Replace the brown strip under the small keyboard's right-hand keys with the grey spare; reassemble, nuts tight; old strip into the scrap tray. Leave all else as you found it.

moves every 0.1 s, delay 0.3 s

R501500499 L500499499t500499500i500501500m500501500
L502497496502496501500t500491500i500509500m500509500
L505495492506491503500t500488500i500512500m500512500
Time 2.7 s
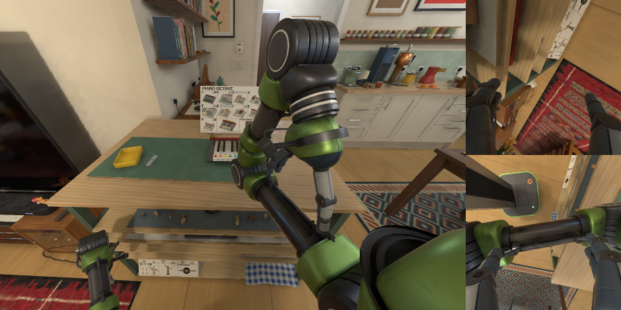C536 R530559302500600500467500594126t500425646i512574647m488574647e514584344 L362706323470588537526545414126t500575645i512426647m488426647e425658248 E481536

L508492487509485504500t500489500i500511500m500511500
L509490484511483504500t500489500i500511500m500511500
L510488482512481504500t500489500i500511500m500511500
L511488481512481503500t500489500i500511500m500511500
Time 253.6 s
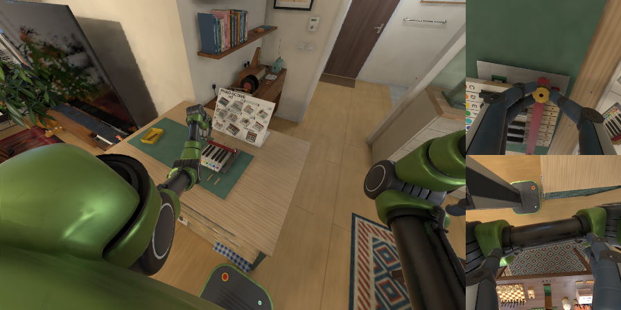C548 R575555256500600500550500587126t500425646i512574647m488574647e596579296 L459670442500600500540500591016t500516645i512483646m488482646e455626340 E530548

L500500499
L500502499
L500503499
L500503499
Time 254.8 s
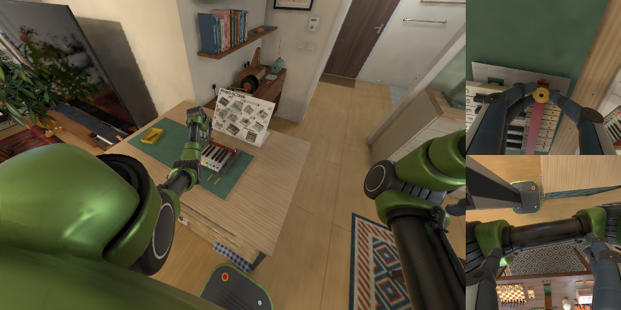C548 R575555256500600500550500587126t500425646i512574647m488574647e596579296 L459673442500600500540500591016t500516645i512483646m488482646e455627339 E530548

hold
L497499504499500501500t500491497i500507498m500508498
L493499509498500501500t500497499i500502499m500503499
L487498508t500501500i500499500m500499500
L482498503t500503500
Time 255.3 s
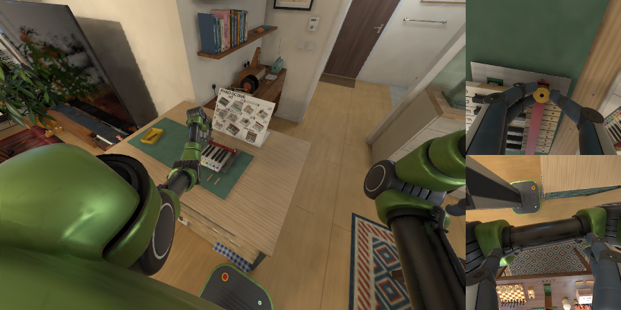C548 R575555256500600500550500587126t500425646i512574647m488574647e596579296 L459673442500600500540500591016t500517645i512484646m488483646e455627339 E530548

L488499493i500499500
L499499485
L514500481t500502500
L525499482i500499501m500501500
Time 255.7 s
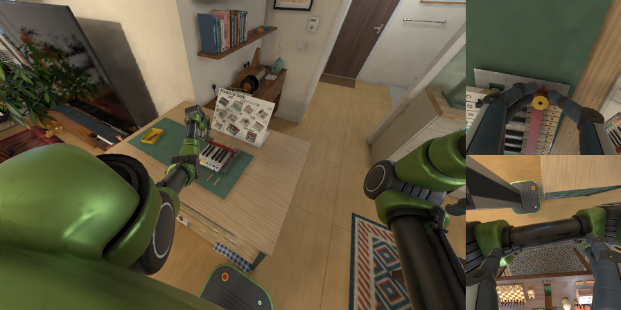C548 R575555256500600500550500587126t500425646i512574647m488574647e596579297 L454673444499600498540502591019t500517645i512483646m488478647e453623343 E530548

L530499488t500499500
L527499495t500493499
L513497506t500492499
L500498514t500497499
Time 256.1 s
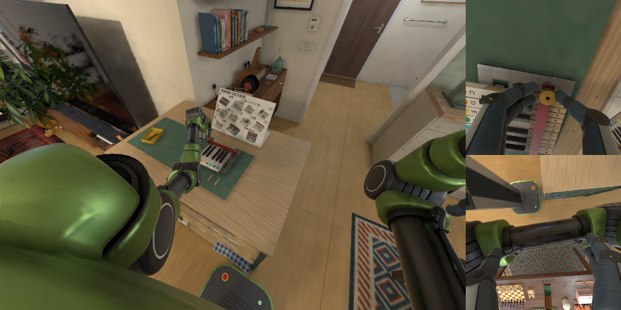C548 R575554256500600500550500587126t500425646i512574647m488574647e597579296 L461673439499600499540501592026t500525646i512482646m488481646e457629337 E530548

L486500516t500499500
L476501515t500501500
L473500509i500508498
L475498501i500510498
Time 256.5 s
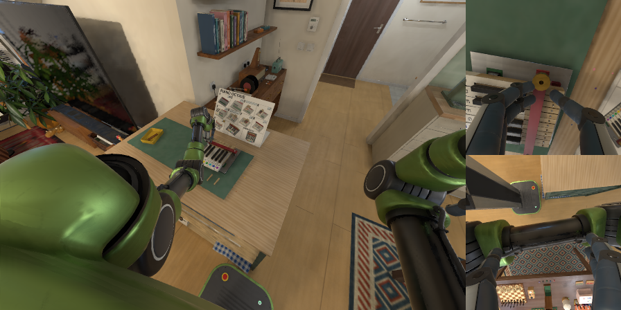C548 R575555256500600500550500587126t500425646i512574647m488574647e596579297 L463673442499600498540502591022t500518645i512477648m488481646e457627340 E530548

L485499492i500505499m500507499
L499500484i500501500m500508498
L514500481i500499500m500503499
L524499482i500498500
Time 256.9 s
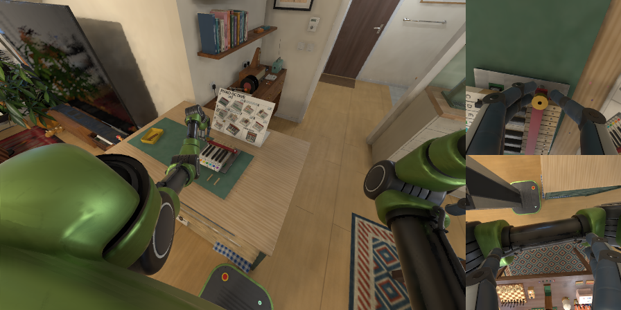C548 R575555256500600500550500587126t500425646i512574647m488574647e596580296 L455673444499600498540502592022t500519645i512483646m488478647e454623343 E530548

L529499489m500499500
L526499495t500493498
L513498505t500493498
L501498513t500497499
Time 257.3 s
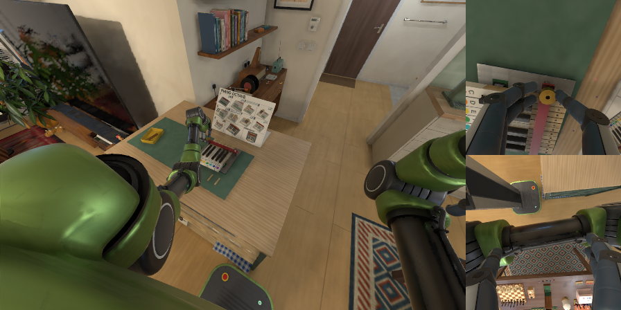C548 R575554256500600500550500587126t500425646i512574647m488574647e597579296 L460673439499600499540501592025t500525647i512482646m488482646e457629337 E530548

L486500516t500499500
L476500515t500501501i500502500
L472500509i500508499
L475498501i500509498m500501500
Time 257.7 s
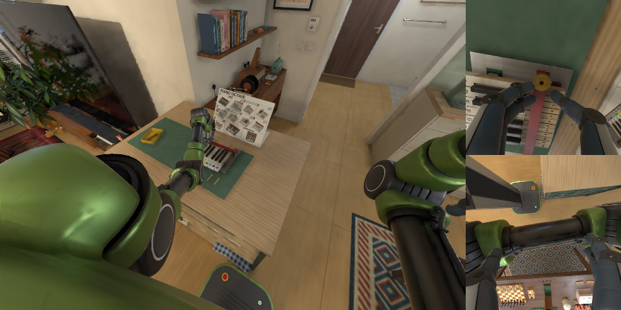C548 R575555256500600500550500587126t500425646i512574647m488574647e596579297 L463673442499600498540502591022t500519645i512477647m488482646e457627340 E530548

L485499492i500504499m500507499
L499499485i500501500m500507499
L514500481m500503500
L524499483i500499501m500501500
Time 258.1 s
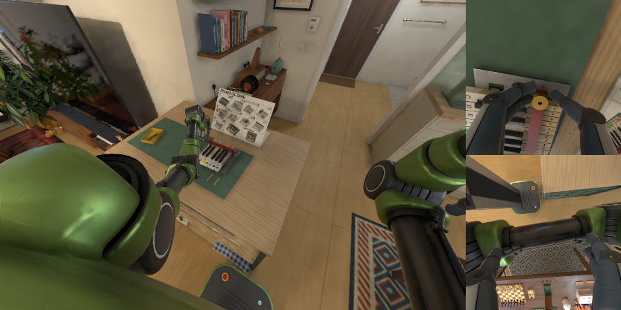C548 R575555256500600500550500587126t500425646i512574647m488574647e596579296 L454673444499600498540502592022t500520646i512482646m488478647e454623343 E530548

L529499489t500498499i500499500m500499500
L526499495t500492498
L513498505t500492498
L501498513t500498499
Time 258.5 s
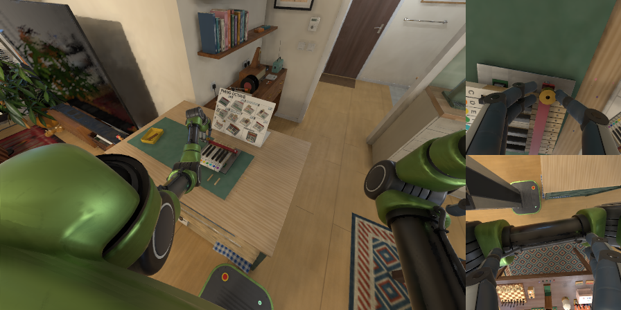C548 R575554256500600500550500587126t500425646i512574647m488574647e597579296 L459673439499600499540501592027t500526647i512482647m488482647e455628338 E530548

L486500516
L476500515
L472500509i500508498
L475498501i500509498
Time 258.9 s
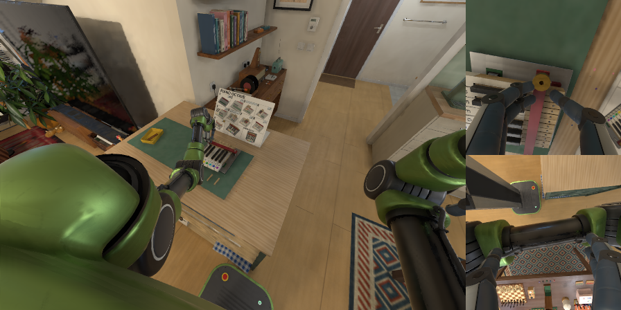C548 R575555256500600500550500587126t500425646i512574647m488574647e596579297 L463673442499600498540502591022t500518645i512477648m488482647e457627340 E530548

L485499492i500504499m500507498
L499499484i500501500m500507498
L514500481i500499500m500503499
L524499483
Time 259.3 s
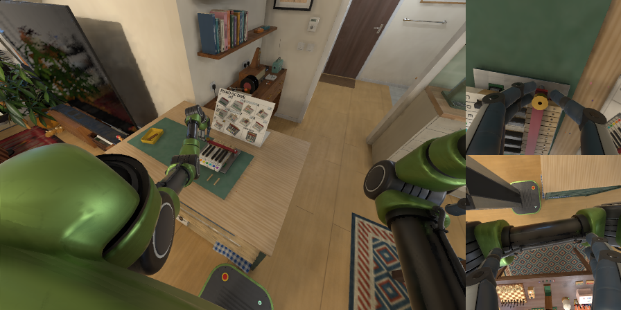C548 R575555256500600500550500587126t500425646i512574647m488574647e596579296 L454673444499600498540502592022t500519645i512482646m488478647e454623343 E530548

L529500489t500498500m500499501
L527499494t500493499
L517498498t500493499
Lt500497499
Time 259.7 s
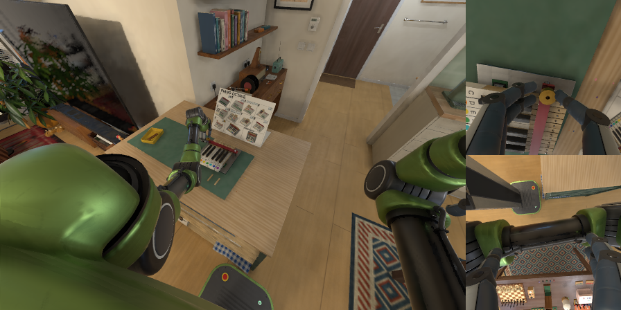C548 R575554256500600500550500587126t500425646i512574647m488574647e597579296 L459673439499600499540501592027t500526646i512482646m488482646e455628338 E530548

Lt500499500
Lt500501500
hold
L500498500
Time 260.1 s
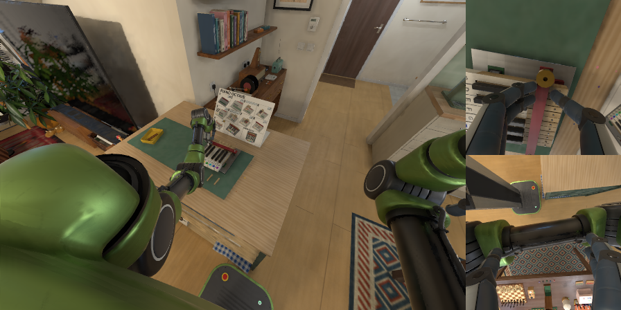C548 R575555256500600500550500587126t500425646i512574647m488574647e596579297 L464673439499600498540502591020t500518645i512482646m488481647e458629338 E530548

L497498506
L492498512
L483499515
L475500514
